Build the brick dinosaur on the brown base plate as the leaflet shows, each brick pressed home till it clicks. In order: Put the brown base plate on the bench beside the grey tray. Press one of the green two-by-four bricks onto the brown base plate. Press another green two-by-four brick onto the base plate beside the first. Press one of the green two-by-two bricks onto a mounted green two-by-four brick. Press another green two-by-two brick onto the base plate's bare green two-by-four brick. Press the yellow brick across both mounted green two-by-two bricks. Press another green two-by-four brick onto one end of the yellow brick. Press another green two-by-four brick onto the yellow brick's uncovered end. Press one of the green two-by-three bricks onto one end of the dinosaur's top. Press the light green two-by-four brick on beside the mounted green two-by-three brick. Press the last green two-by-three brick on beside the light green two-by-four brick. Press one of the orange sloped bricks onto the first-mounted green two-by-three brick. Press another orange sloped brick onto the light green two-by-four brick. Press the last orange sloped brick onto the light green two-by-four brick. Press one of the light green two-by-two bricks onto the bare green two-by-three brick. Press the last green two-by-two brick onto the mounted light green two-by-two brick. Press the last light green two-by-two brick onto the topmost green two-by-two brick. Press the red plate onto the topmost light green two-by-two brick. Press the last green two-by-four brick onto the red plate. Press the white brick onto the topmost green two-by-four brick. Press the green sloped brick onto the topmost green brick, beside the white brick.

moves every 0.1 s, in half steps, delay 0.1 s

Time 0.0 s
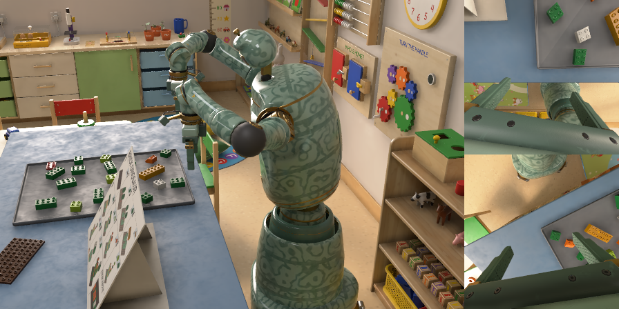C525 R451681723500600500497500400110e475629792 L468684629500600500503500600110e510641571

hold
B500500502
B502500508
B503500516
R500500500 L500500500 B505501525
B506501534
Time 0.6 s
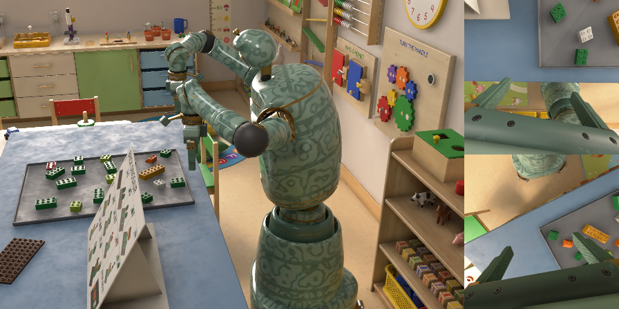C525 R449681720500600500500500400110e470629788 L469684626500600500500500600110e514641568

R501498499 B508502542
B509502549
B511502555
B512502562
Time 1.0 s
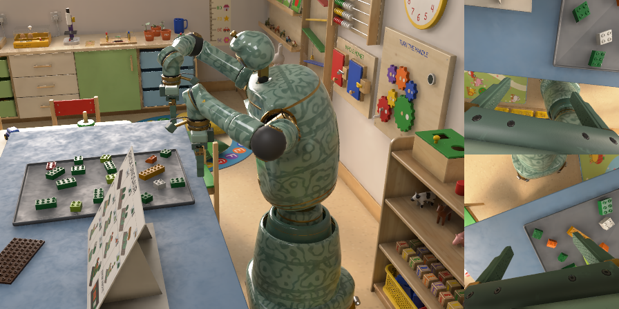C525 R444681704500600500513500401110e455629773 L476684614500600500487500599110e529641561

B513502568
B513503573
B514503577
B515503580
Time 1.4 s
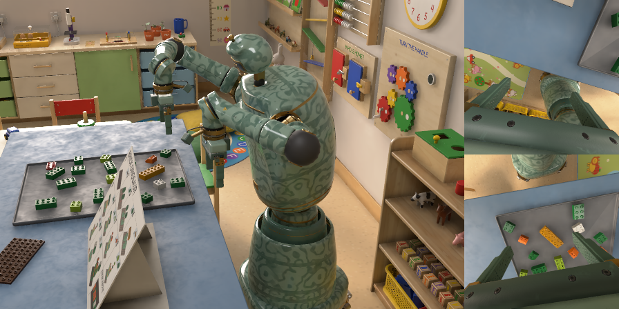C525 R441681678500600500533500405110e437629747 L490684596500600500468500595110e553641555

B516503583
B516504585
B517504587
B517504587
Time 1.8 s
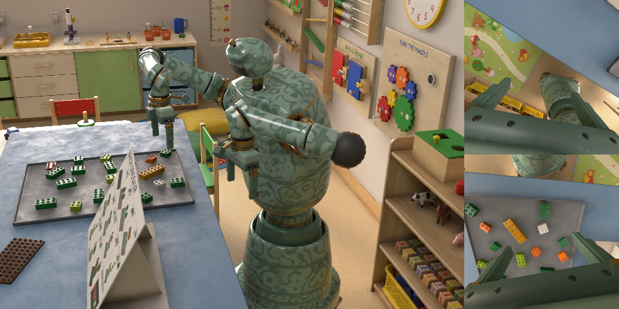C525 R443681646500600500554500416110e423629712 L511684579500600500446500584110e583641554

B516503586
B515503584
B515503582
B515504579
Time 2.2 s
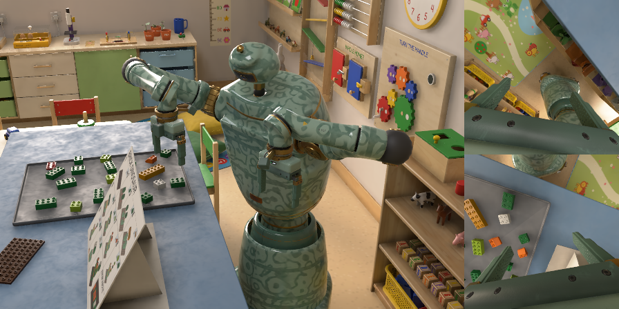C525 R454681616500600500573500432110e418629674 L536684567500600500427500568110e611641561

B515503575
B514503570
B512502564
L501498501 B511502558
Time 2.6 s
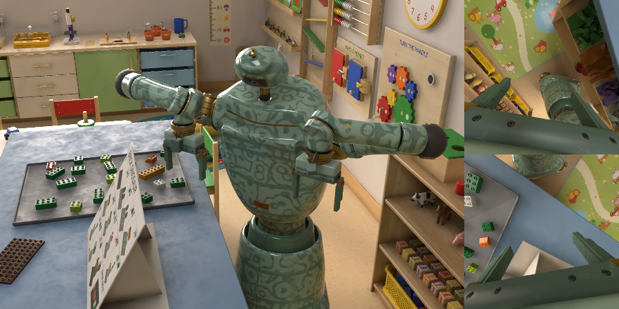C525 R469681592500600500586500449110e421629643 L560684561500600500414500551110e634641571

B509502552
B508502544
B507501536
B506501529
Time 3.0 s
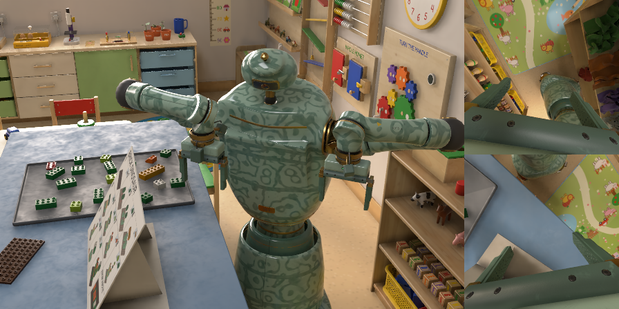C525 R482681578500600500593500462110e426629623 L576684561500600500408500538110e647641580

B504500521
B502500512
hold
hold
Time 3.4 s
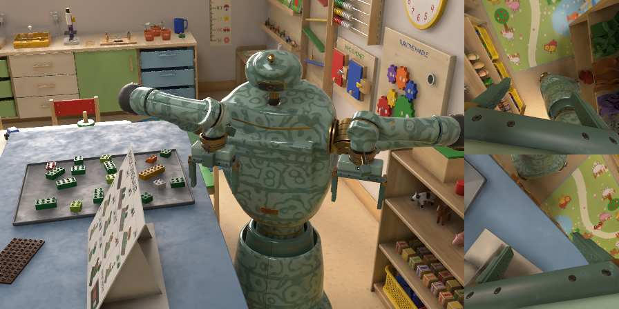C525 R487681573500600500594500467110e429629617 L582684561500600500406500533110e651641584

hold
hold
R489488500501508499460
R476476502501518499460
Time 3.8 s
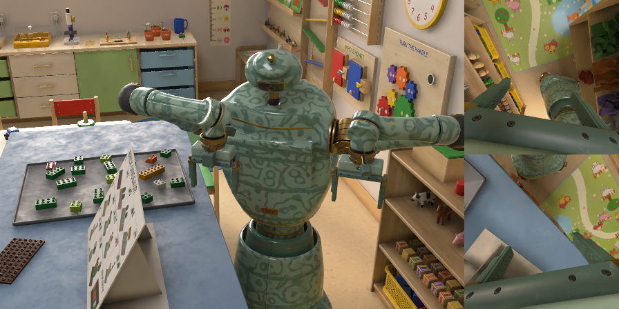C525 R486680573500600500594500465110e428629618 L582684561500600500406500533110e651641583

R462462503504530498460
R452454502506536497460
R449450499506540497466
R448450500506540497500
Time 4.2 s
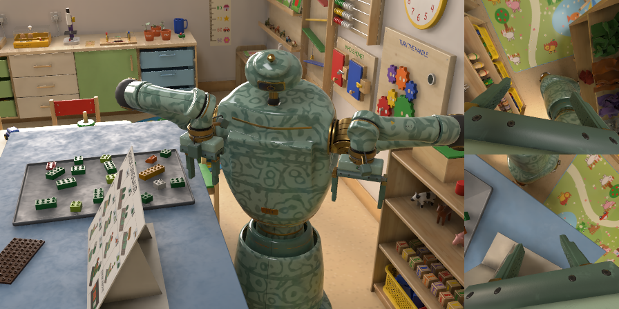C525 R477671573503600503583499444036e425626623 L582684561500600500406500533110e651641583

R448450500506540497500
R448450500504540496500
R448452500504540496500
R446454499504540496500
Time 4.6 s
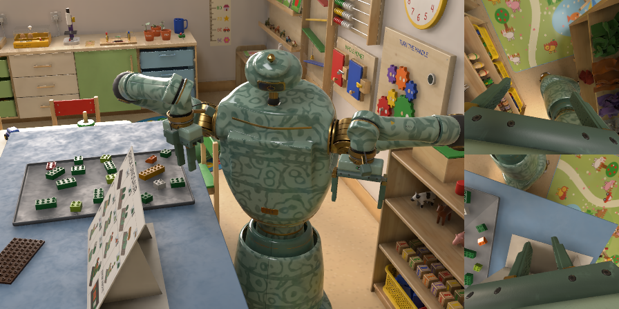C525 R466661573507600506563500422036e423623629 L582684561500600500406500533110e651641583

R445456498503538497500
R443458499501538496500
R441464499503540494500
R436474498503540494500
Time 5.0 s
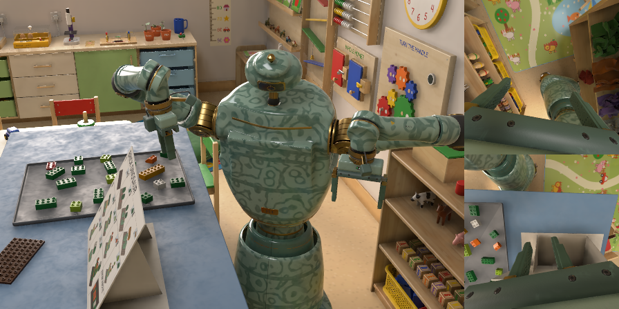C525 R454653572512599505538500408036e421621634 L582684561500600500406500533110e651641583

R432484497501540496500
R431492495501538496500
R429496497501540496500
R431498495500540494500
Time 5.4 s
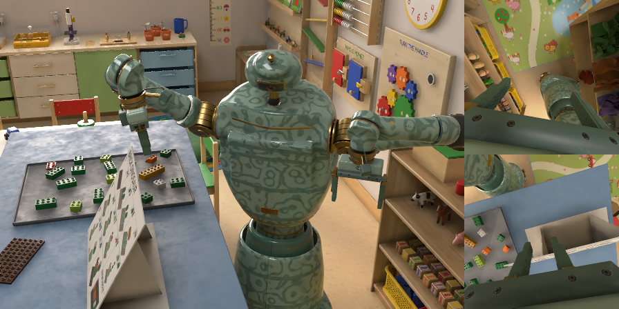C525 R439651571517599502510500401036e418622638 L582684561500600500406500533110e651641583

R431496495500540494500
R429498497500538494500
R428498495500538494500
R428500495500540494500
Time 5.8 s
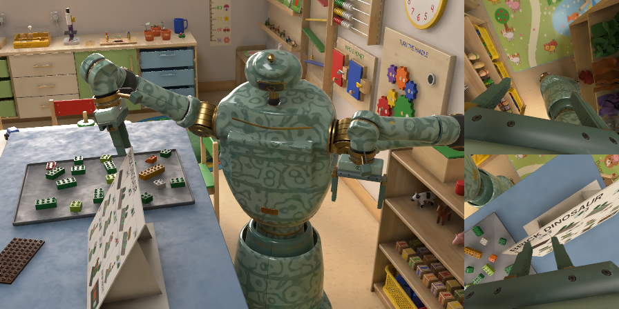C525 R424650570521598496482500402036e416624640 L582684561500600500406500533110e651641583

R429504494498540496500
R432510494497540494500
R433520495497540494500
R435528494497540494500
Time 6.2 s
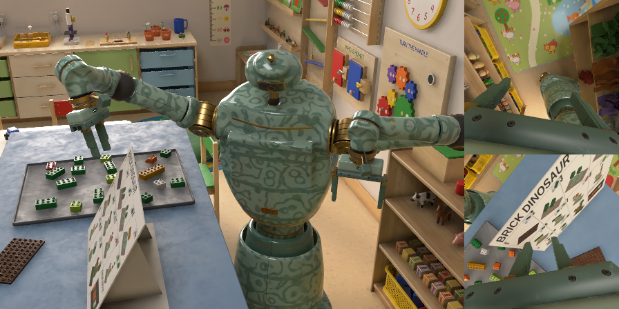C525 R409653569523597488454500411036e413627641 L582684561500600500406500533110e651641583

R440538494496540496500
R445544495497540497500
R448548498497540497500
R447550495496540496500
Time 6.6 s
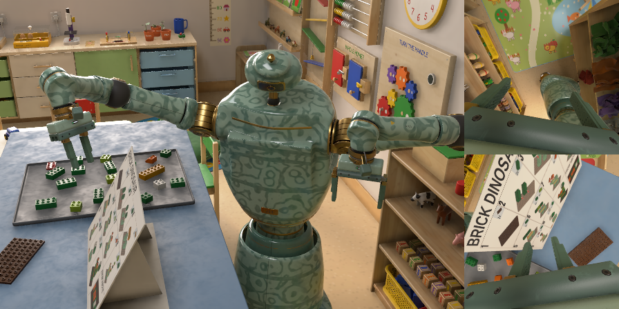C525 R397662568521596480430500428036e408634643 L582684561500600500406500533110e651641583

R447550495496540496500
R447550495494540497500
R449550496494540497500
R448550498494540497500
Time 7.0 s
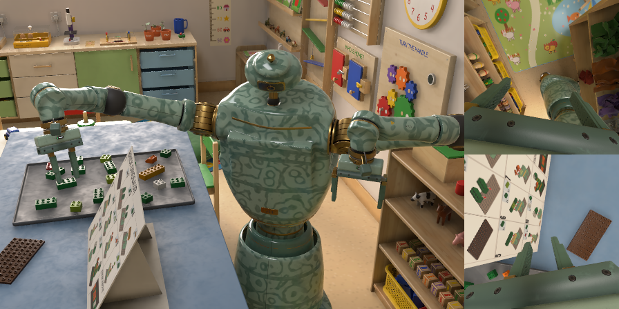C525 R386673567517594471413500451036e404642647 L582684561500600500406500533110e651641583

R446550496494540497500
R447552495493540499500
R446552496494540500500
R446550496494540500500
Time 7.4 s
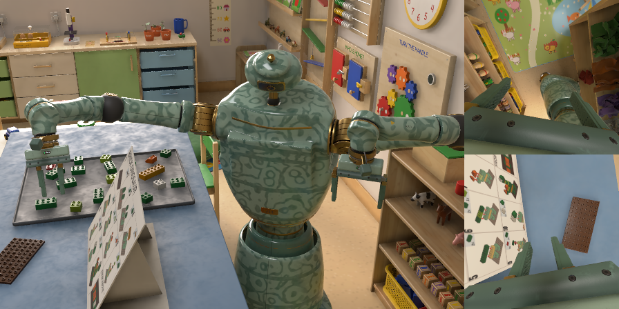C525 R375684566508593463402500478036e402649650 L582684561500600500406500533110e651641583

R445550498494540500500
R446550496494540500500
R445552498494540500500
R446552499494540500500
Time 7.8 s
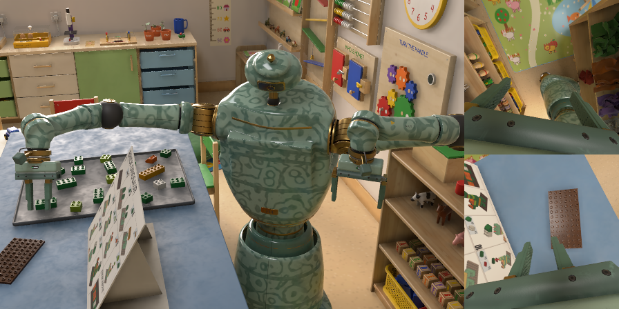C525 R364695565497591459400500507036e401654650 L582684561500600500406500533110e651641583

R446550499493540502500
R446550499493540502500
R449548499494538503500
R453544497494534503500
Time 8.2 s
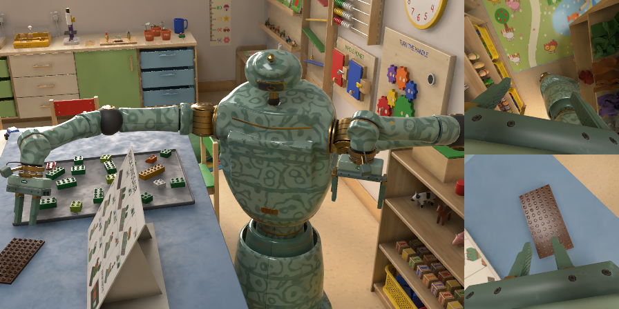C525 R353705564484589457406500535036e400659649 L582684561500600500406500533110e651641583

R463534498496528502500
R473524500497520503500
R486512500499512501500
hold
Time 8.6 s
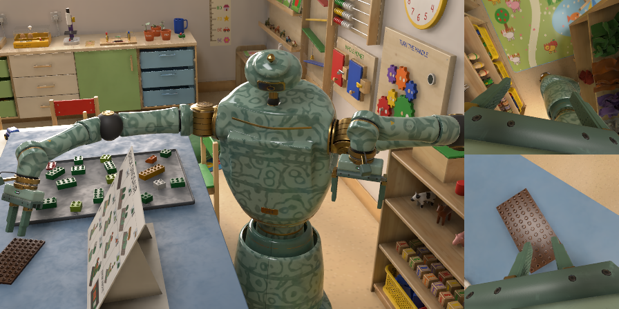C525 R347711564477588458413500549036e401662647 L582684561500600500406500533110e651641583

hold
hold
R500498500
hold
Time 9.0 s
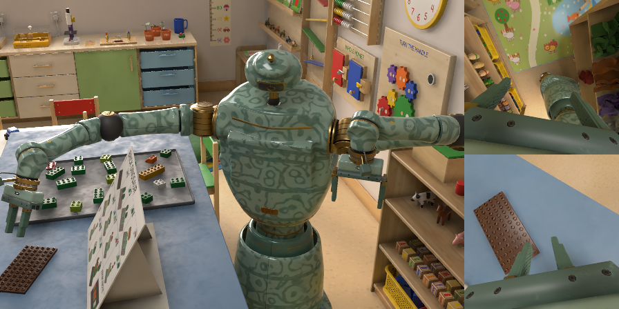C525 R346711564477588458413500549036e401662647 L582684561500600500406500533110e651641583

hold
R518498487500496500500
R536498468500492500500
R556498449500486500500
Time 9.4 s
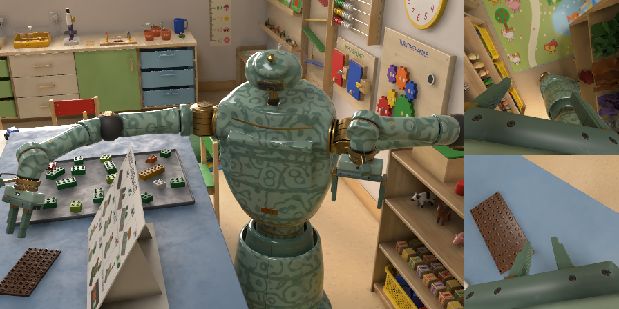C525 R350711561478588458412500547036e401662646 L582684561500600500406500533110e651641583

R564502440500484500500
R558504447500486500500
R543504463500490500500
R522502482
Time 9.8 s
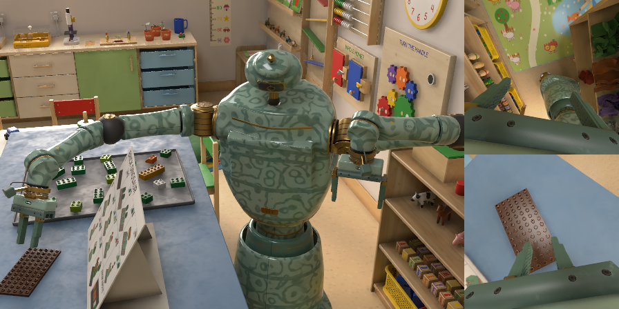C525 R361712550482588456407500538036e403662640 L582684561500600500406500533110e651641583

hold
hold
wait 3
R501496501
hold
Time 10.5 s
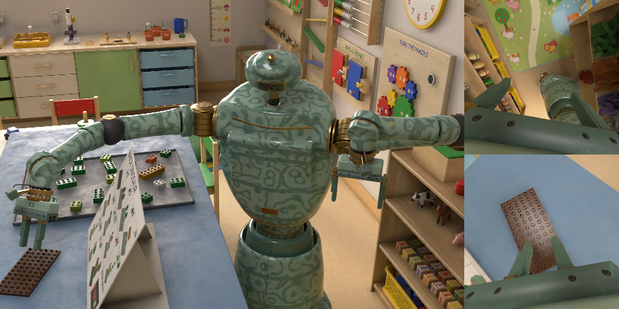C525 R362712549482588456407500537036e403662640 L582684561500600500406500533110e651641583

hold
hold
R507518496
R512536490
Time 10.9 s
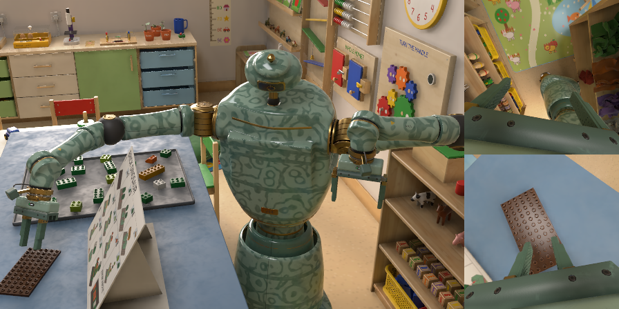C525 R363713549482588456407500537036e403662640 L582684561500600500406500533110e651641583

R512538490
R506526497499500501500
R501516501
R500508503
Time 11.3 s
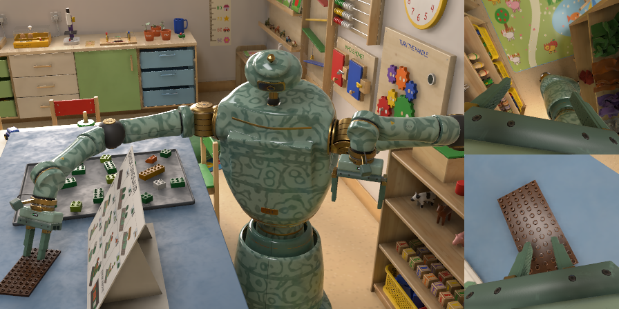C525 R364720548482588455407500537036e404665639 L582684561500600500406500533110e651641583

R502504513500496500500
R505502527500492500500
R507502542501490501500
R509504552501486501500
